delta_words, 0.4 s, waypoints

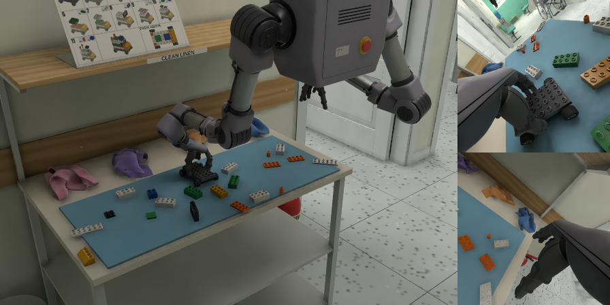R 318 698 1831, 0 100 0, -60 0 80, 96, tips 15 -12 123, 26 105 124, 5 106 125, -16 106 122, -40 102 103. L -124 890 1653, 0 100 1, -80 0 -59, 62, tips 15 -9 124, 24 -85 125, 5 -85 126, -12 -43 55, -28 -40 51. Base. Camera 935, -1 44 90, 100 1 0

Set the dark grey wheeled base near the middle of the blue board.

R right 0 L right 0 open 16t500508500i501493500m500494500r500502505l500501504 B500500500
